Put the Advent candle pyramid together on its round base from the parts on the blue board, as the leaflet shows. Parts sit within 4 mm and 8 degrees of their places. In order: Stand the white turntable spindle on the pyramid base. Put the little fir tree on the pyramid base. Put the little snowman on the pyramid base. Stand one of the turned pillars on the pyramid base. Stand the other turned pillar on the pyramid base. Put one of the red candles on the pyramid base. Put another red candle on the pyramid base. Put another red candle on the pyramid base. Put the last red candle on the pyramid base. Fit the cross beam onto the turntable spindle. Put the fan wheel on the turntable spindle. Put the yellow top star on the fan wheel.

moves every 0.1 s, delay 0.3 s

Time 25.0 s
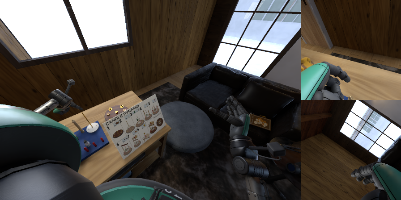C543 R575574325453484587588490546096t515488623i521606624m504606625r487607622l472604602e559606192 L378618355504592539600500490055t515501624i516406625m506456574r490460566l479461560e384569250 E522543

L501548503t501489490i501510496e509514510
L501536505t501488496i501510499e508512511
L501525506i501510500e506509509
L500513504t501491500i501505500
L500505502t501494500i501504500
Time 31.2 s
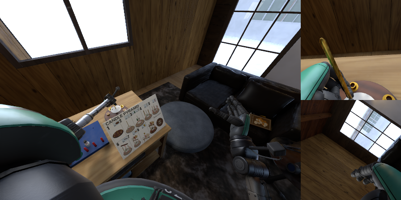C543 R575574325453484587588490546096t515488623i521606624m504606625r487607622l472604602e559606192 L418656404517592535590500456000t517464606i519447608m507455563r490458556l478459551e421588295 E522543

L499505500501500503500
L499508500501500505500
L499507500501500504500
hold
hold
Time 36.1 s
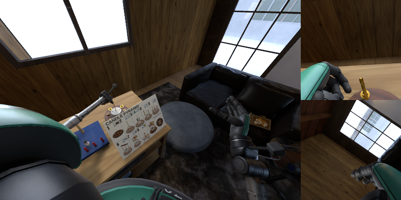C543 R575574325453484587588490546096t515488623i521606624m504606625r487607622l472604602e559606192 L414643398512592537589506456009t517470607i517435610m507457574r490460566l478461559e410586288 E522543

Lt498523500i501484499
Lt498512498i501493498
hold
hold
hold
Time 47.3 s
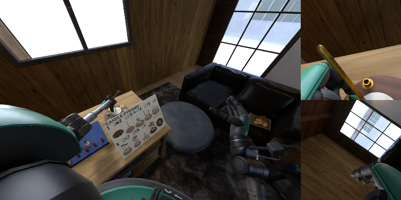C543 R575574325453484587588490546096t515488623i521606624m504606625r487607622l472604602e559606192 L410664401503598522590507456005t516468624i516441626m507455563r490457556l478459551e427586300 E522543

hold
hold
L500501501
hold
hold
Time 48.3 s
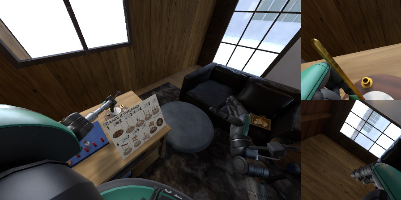C543 R575574325453484587588490546096t515488623i521606624m504606625r487607622l472604602e559606192 L410665401503597522590507456005t516468624i516441626m507455563r490457556l478459551e428586301 E522543

Lt500501500i500499500
Lt500502500i500498500
Lt500502500i500498500
Lt500503500i500497500
Lt500508500i499490500m500502503r500502504l500500502
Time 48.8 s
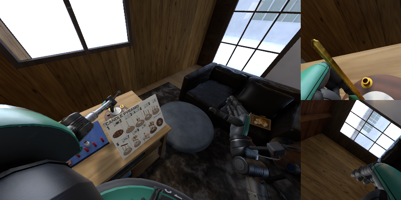C543 R575574325453484587588490546096t515488623i521606624m504606625r487607622l472604602e559606192 L410665401503597522590507456007t515470624i516440626m507455563r490457556l478459551e428586301 E522543

Lt500507500m500501503r500501504l500501503
Lt500504500m499501508r500502507l501502506
Lm499501507r500500504
Lm500500506r500500504l500500503
Lm500500502r500500502l500500502
L499496500m500500502r500500502l500500502
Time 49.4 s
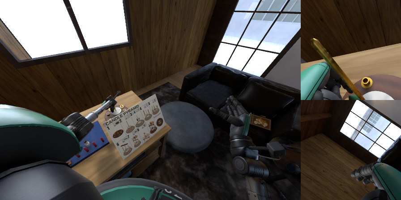C543 R575574325453484587588490546096t515488623i521606624m504606625r487607622l472604602e559606192 L410665401503597522590507456019t515477624i515430626m507456567r490459560l478460554e428586301 E522543

L498486498m500500502
L495479491497498500500r500500501
L491479480492494501500r500501501
L487484469488491501500
L484492459485490502500r500501501
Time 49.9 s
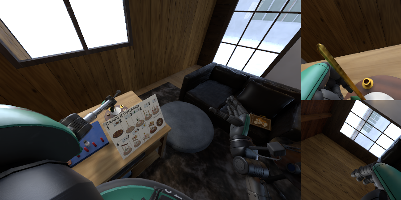C543 R575574325453484587588490546096t515488623i521606624m504606625r487607622l472604602e559606192 L410662400503597522590507456019t515477624i515429626m506457573r490459565l478461559e425587299 E522543

L482498453484490502500
L480502451484490502500
L479504451485489501500
L480506450485489501500e481497485
L480507450485489502500
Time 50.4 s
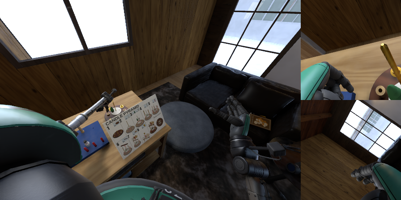C543 R575574325453484587588490546096t515488623i521606624m504606625r487607622l472604602e559606192 L402655380499600500596501470019t515477624i515429626m507457574r490460566l478460559e413587289 E522543

L481509450484490502500
L481511451484490501500
L481513451484489501500
L483514453485490502500
L486516458486490502500
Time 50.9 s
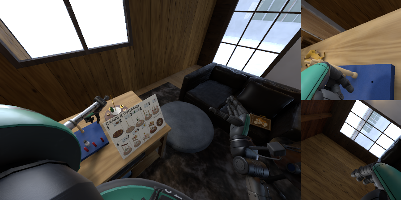C543 R575574325453484587588490546096t515488623i521606624m504606625r487607622l472604602e559606192 L394657356498597477599499487019t515477624i515429626m507457574r490460566l478460559e406587282 E522543

L490517468489492502500
L495517480493495501500
L498513490
L500507497
L500503499499500500500
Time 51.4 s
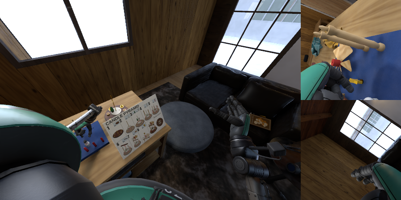C543 R575574325453484587588490546096t515488623i521606624m504606625r487607622l472604602e559606193 L386664333502589455600500504019t515477624i515429626m507457574r490460566l478460559e405588277 E522543

hold
hold
L500507498
L500512495
L500514493
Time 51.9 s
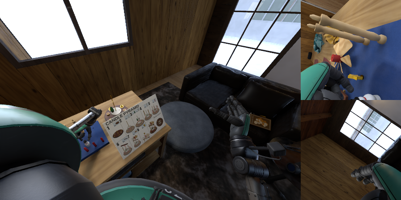C543 R575574325453484587588490546096t515488623i521606624m504606625r487607622l472604602e559606192 L386667330502588452600500506019t515477624i515429626m507457574r490460566l478460559e406589277 E522543

L500512494t500498500i500505499
L500508497t500496500i500507499
L500505499t500496500i500506500
Lt500496500i500504500
Lt500496500i501504500
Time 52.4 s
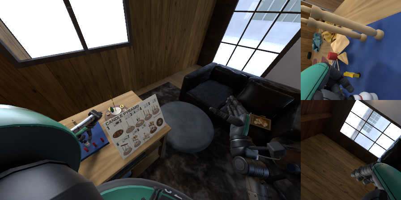C543 R575574325453484587588490546096t515488623i521606624m504606625r487607622l472604602e559606192 L386671328502587452600500506019t515477624i515430626m507457574r490460566l478460559e407591276 E522543

Li501505500
Lt499496500i500505500
Lt499500500i500501500
Lt500496499i500504498r500500499
L500500500t501491498i501508497m500500497r500500497l501500498
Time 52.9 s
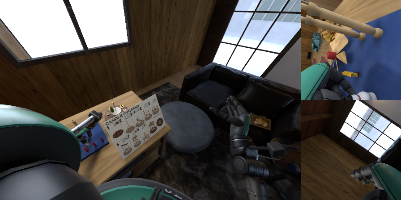C543 R575574325453484587588490546096t515488623i521606624m504606625r487607622l472604602e559606192 L386672328502588452600501506009t515471624i516437625m507457574r490460566l478460559e408591276 E522543

L501493502500502500500t502488497i502510497
L503485505500504499500m500500497r500500497l501500497e487491496
L509479514501510496500t502489497i502510497m500500497r500500497
L516476523502515494500t501489497i501511497m500500497l501500498
L522475531503518494500m500500497r500500497l500500498
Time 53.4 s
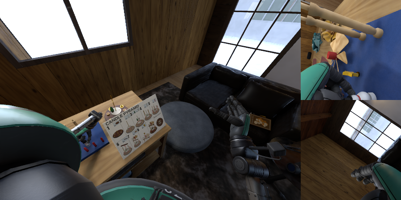C543 R575574325453484587588490546096t515488623i521606624m504606625r487607622l472604602e559606192 L386670328502588452600500504007t515470624i516439625m507457571r490460563l479460557e406590276 E522543

L525474534503518494500m500500497l500500498
L527473536503518493500
L527472536504518493500m500500497r500499497l500499498
L527472537504519494500
L527473537504519495500
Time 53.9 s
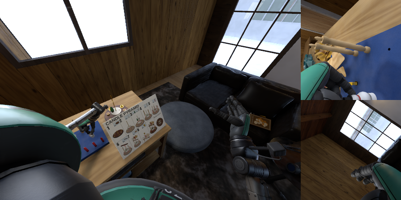C543 R575574325453484587588490546096t515488623i521606624m504606625r487607622l472604602e559606192 L396657342497590456597491476007t515470624i516439625m507456567r490460560l479460554e402586278 E522543

L527474537505519496500m500499498r500499499l500499499
L527474538505519496500
L526475538505519497500
L525475538506519497500r500499499l500499499
L524477537506519498500e506491517
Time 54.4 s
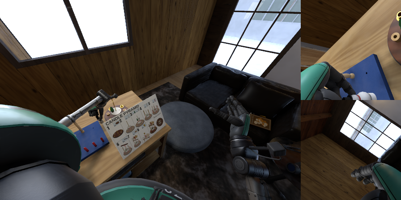C543 R575574325453484587588490546096t515488623i521606624m504606625r487607622l472604602e559606192 L408643359492593463584486447007t515470624i516439625m507456564r490459557l478459552e404583284 E522543

L523479537505519499500e508491518
L522481536505519501500e510492518
L521483536506519502500
L519486534505519502500
L517489533505519503500
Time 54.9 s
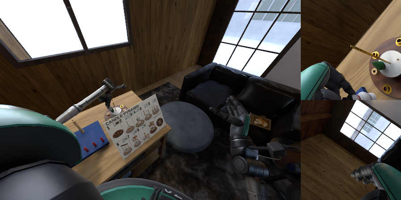C543 R575574325453484587588490546096t515488623i521606624m504606625r487607622l472604602e559606192 L420631379485596475560489421007t515470624i516439625m507455563r490458556l478458551e408580293 E522543

L514494531504519505500
L511499528504519506500
L508507525503518507500
L505514522502518508500
L501525517501518508500
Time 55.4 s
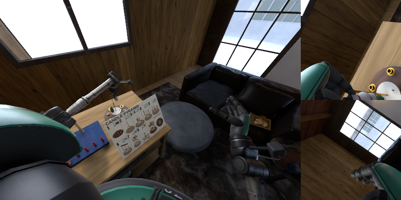C543 R575574325453484587588490546096t515488623i521606624m504606625r487607622l472604602e559606192 L429623398473596489531498405007t515470624i516439625m507455563r490458556l478458551e414577301 E522543

L496536511501517509500
L492548503500515508500
L490556497499513507500
L489555493500510505500
L490550490500507502500
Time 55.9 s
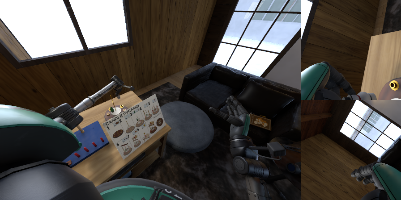C543 R575574325453484587588490546096t515488623i521606624m504606625r487607622l472604602e559606192 L430634409457590503496502400007t515470624i516439625m507455563r490458556l478458551e420578304 E522543

L492540491500504501500
L496528494
L498515497
hold
hold
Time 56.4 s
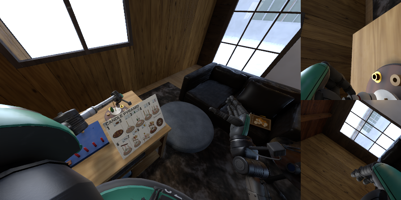C543 R575574325453484587588490546096t515488623i521606624m504606625r487607622l472604602e559606192 L425657406452587509482500402007t515470624i516439625m507455563r490458556l478458551e425583302 E522543

hold
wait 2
L500503501
L500505502
L501506502
L501506502500501501500
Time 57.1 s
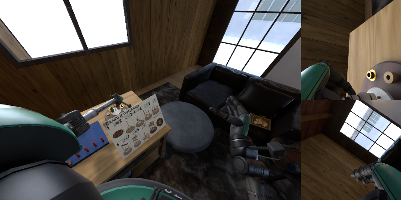C543 R575574325453484587588490546096t515488623i521606624m504606625r487607622l472604602e559606192 L425659405452587509482500402007t515470624i516439625m507455563r490458556l478458551e425584302 E522543

L501507501
L501507501
L500506501
L500504501t502489497r499499500
L500504500
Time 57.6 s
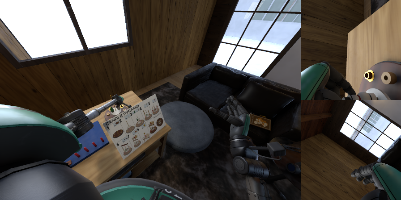C543 R575574325453484587588490546096t515488623i521606624m504606625r487607622l472604602e559606192 L425662406451587509481500402007t515470624i516439625m507455563r490458556l478458551e428584303 E522543

hold
L500504501
L500505501
L500506501
L500506501
